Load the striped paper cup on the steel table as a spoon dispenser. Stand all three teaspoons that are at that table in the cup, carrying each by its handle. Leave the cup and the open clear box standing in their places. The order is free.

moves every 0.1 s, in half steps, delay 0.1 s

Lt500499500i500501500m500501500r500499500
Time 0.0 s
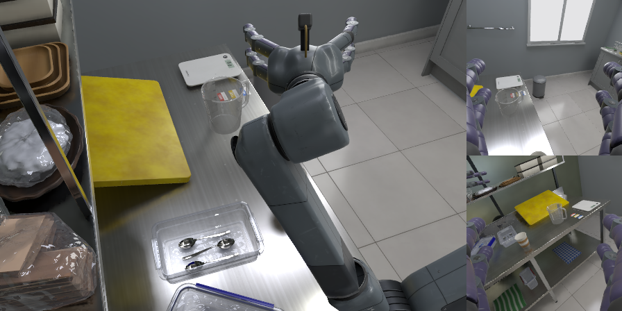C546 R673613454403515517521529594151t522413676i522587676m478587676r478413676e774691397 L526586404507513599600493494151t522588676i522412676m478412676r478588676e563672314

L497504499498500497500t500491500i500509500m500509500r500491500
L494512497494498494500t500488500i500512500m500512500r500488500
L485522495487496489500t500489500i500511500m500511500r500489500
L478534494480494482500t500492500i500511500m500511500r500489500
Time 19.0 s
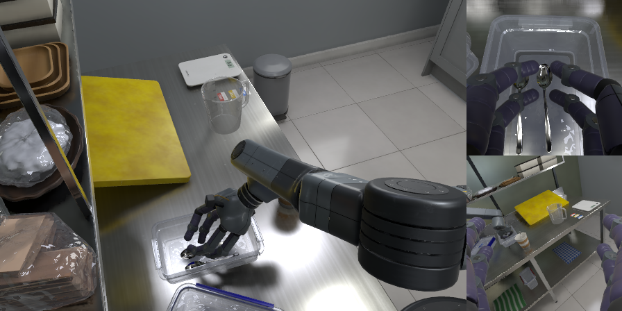C546 R672613454403515517521529594151t522413676i522587676m478587676r478413676e774691397 L471705374432571480472500596013t522516676i522484676m478484676r478517676e546592310

L500504500
L498510501500502500500
L497514502
L497514499500502500500
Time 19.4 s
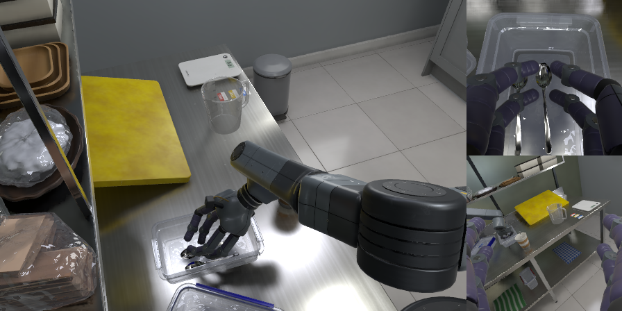C546 R673613454403515517521529594151t522413676i522587676m478587676r478413676e774691397 L471706375432571481473500596013t522516676i522484676m478484676r478517676e546593310

L499512498
L500508500
hold
hold
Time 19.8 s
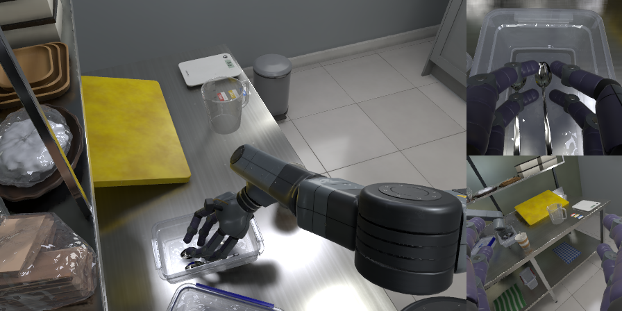C546 R673613454403515517521529594151t522413676i522587676m478587676r478413676e774691397 L470708375432571481474500596013t522516676i522484676m478483676r478517675e545595310

Lt500495500i500504500m500504500r500497501
Lt500494500i500505500r500496501
Lt500494500i500505500m500505500r500496500
Lt500494500i500505500m500505500r500494500
Lt500495500i500505500m500505500r500494500
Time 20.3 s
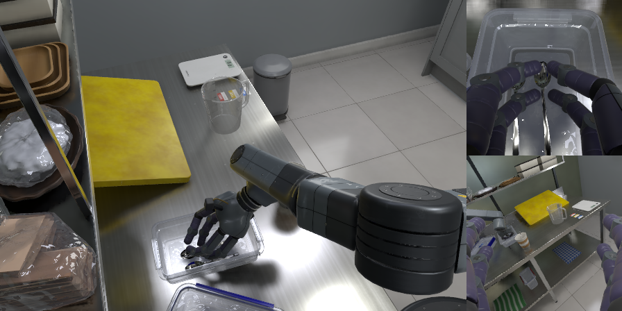C546 R673613454403515517521529594151t522413676i522587676m478587676r478413676e774691397 L470708375432571481474500596002t522510676i522488676m478487676r478514676e545595310

Li500505500m500505500
Lt500498499i500502499m500501499r500498499
L501500497t500496497i500505497m500505497r500494497
L501492497
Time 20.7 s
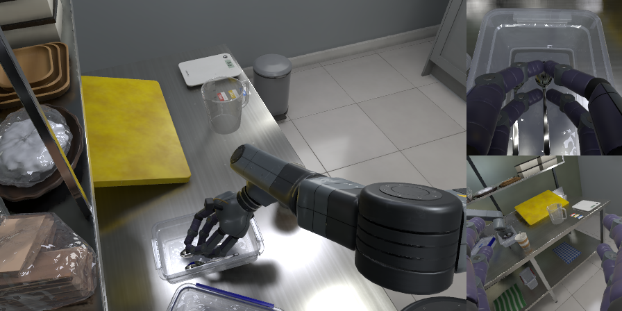C546 R673613454403515517521529594151t522413676i522587676m478587676r478413676e774691397 L471708375432571481474500596000t522507677i522491677m478490676r478512677e545595310

L500476500t500496498r500495498
L501462502m500504499
L500452500
L500448500
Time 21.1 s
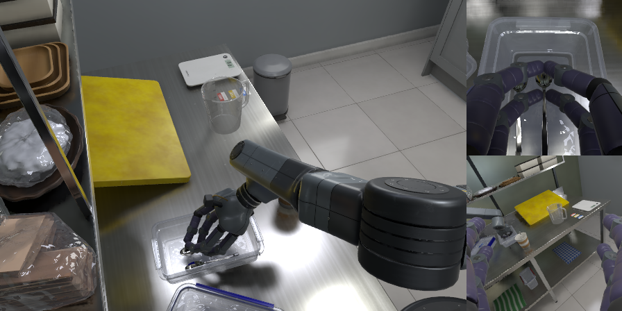C546 R672613454403515517521529594151t522413676i522587676m478587676r478413676e774691397 L471704375432571481474500597000t522506676i522491676m478490675r478511676e547591310

L501448502t500497499
L500454500
L499472498
Li500504498
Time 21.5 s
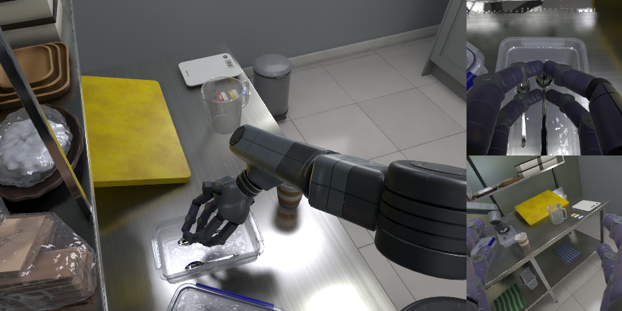C546 R672613454403515517521529594151t522413676i522587676m478587676r478413676e774691397 L470691375432571481474500597000t522507676i522491676m478490676r478511676e550582308

hold
hold
hold
hold
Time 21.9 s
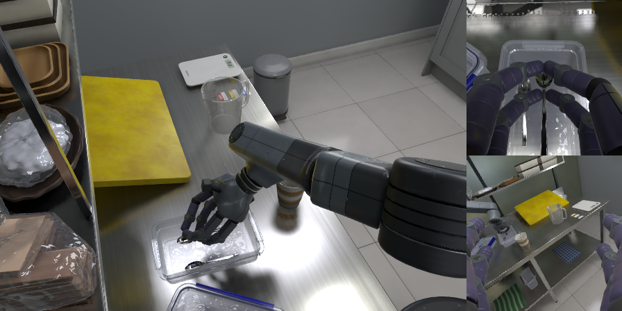C546 R672613454403515517521529594151t522413676i522587676m478587676r478413676e774691397 L470691375432571481474500596000t522506676i522491676m478490676r478511676e550582308

L509484507502500496500
L519466512504500491500t500498498
L531444521504500484500
L545428529505500474500t500498499i500503499
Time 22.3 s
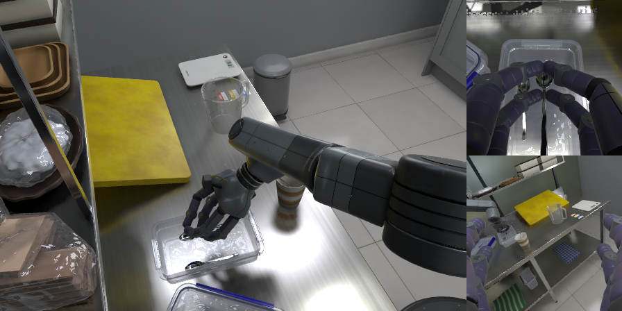C546 R672613454403515517521529594151t522413676i522587676m478587676r478413676e774691397 L473688376434573482474500597000t522506676i522491675m478490676r478511676e551580307

L561426541509500467500i500503499
L572434548510500462500
L580444553510500457500
L585452557510500454500
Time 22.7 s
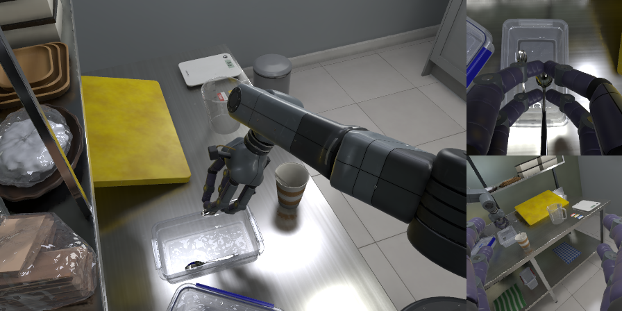C546 R673613454403515517521529594151t522413676i522587676m478587676r478413676e774691397 L486673385453587488474500597000t522507676i522491675m478490676r478511676e555575303

L588462559511502456500
L588468559509502460500
L590480558508500465500
L589494557508500470500
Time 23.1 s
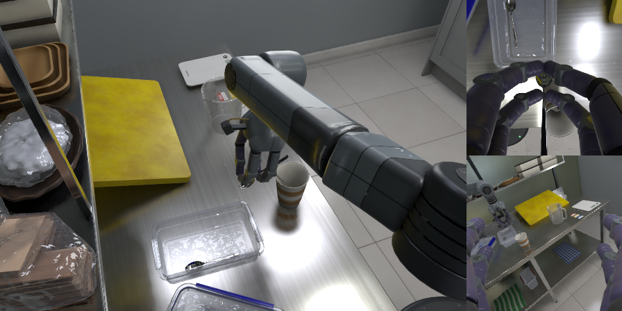C546 R672613454403515517521529594151t522413676i522587676m478587676r478413676e774691397 L507664398482598495475500597000t522507676i522491675m478490676r478511676e553581303

L585504554507500473500
L578506549506500478500
L558506536504500484500e483540515
L536504523503500489500
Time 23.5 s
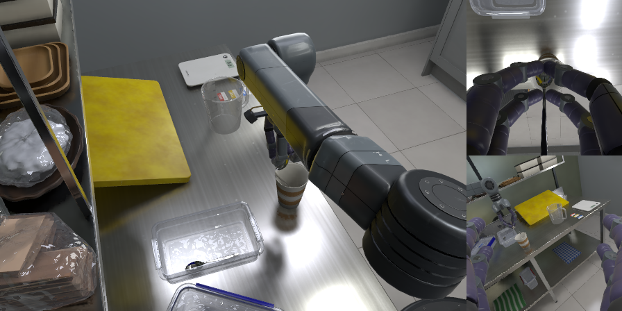C546 R672613454403515517521529594151t522413676i522587676m478587676r478413676e774691397 L526664411502600500475500597000t522507676i522491675m478490676r478511676e548589307

L518502510
L506500503
L501498502502500499500
hold
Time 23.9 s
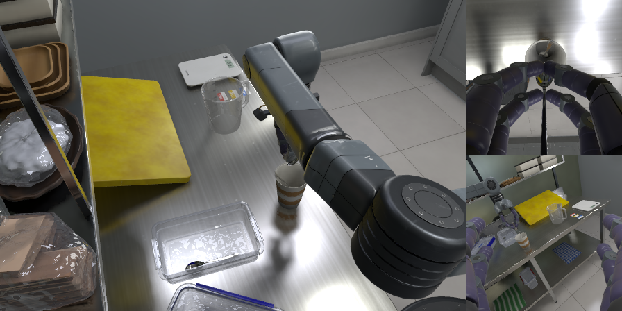C546 R672613454403515517521529594151t522413676i522587676m478587676r478413676e774691397 L531665414506600501475500597000t522507676i522491675m478490676r478511676e546593308

L500500500
hold
L502506499
L503516501
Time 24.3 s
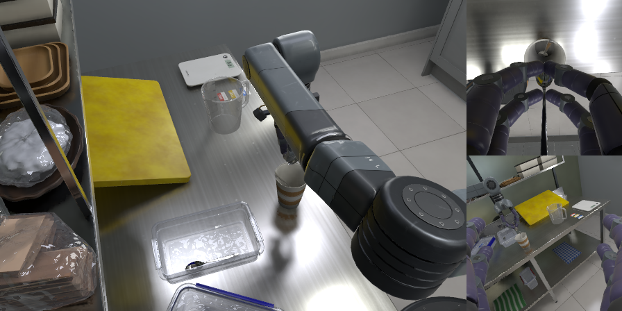C546 R672613454403515517521529594151t522413676i522587676m478587676r478413676e774691397 L531665414507600502475500597000t522507676i522491675m478490676r478511676e546593308

L504532502
L506550503
L506560503
L503560501
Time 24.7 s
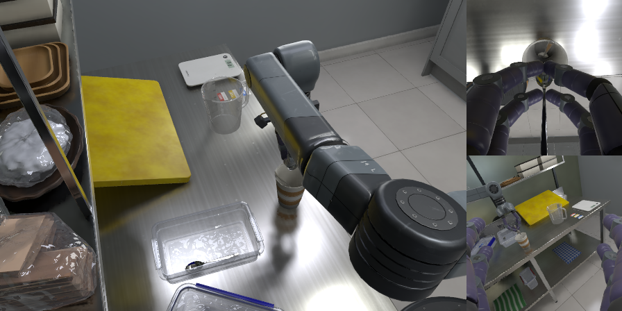C546 R672613454403515517521529594151t522413676i522587676m478587676r478413676e774691397 L532674414507600502475500597000t522507676i522491675m478490676r478511676e545597309

L500554500t500498499
L500542500
L500528500
L500518500
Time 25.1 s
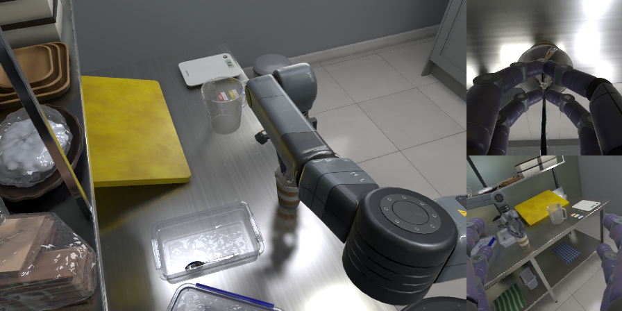C546 R672613454403515517521529594151t522413676i522587676m478587676r478413676e774691397 L532684414507600502475500597000t522507676i522491675m478490676r478511676e544601310

L501508502t500499499i500502499m500504498r500496498
Lt500504500i500498500m500500499r500500499
Lt500509500i500493500m500495500r500504500
Lt500510500i500491500m500494500r500505500
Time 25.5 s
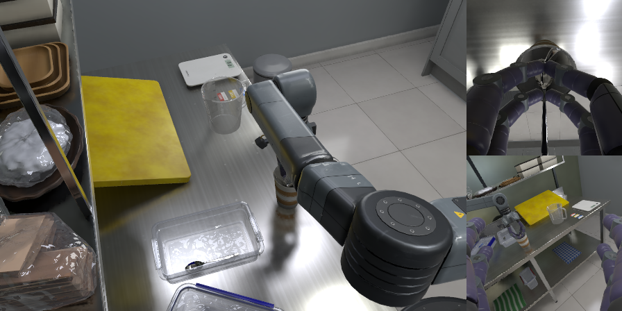C546 R672613454403515517521529594151t522413676i522587676m478587676r478413676e774691397 L532687415507600502475500597000t522508675i522490675m478490676r478511676e544602310

Lm500494500r500505500
Li500497500m500497500
Lr500501500
hold
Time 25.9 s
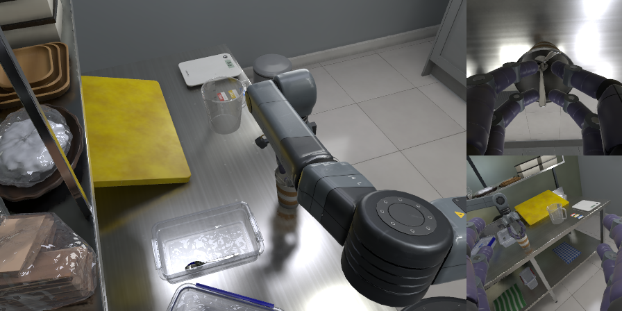C546 R672613454403515517521529594151t522413676i522587676m478587676r478413676e774691397 L532686415507600502475500597016t522518675i522482675m478484676r478516676e544602310

Lt500499500
Li500501500
hold
hold
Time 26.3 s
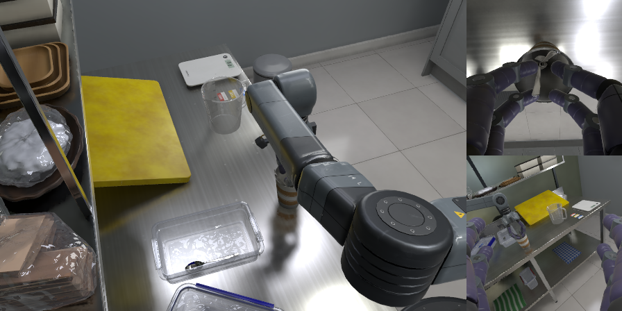C546 R672613454403515517521529594151t522413676i522587676m478587676r478413676e774691397 L532686415507600502475500597016t522517675i522482675m478484676r478517676e544602310

L499486498499496498500
L498470497500492500500
L485454486499482503500
L469448472497470506500
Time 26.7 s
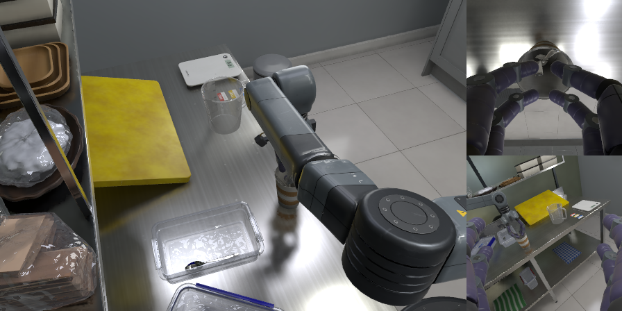C546 R672613454403515517521529594151t522413676i522587676m478587676r478413676e774691397 L532682414506600502470500596015t522517675i522483675m478484676r478517676e545596309

L444456452495456512500
L422472434494442517500
L411482427496434521500
L407488425498432524500
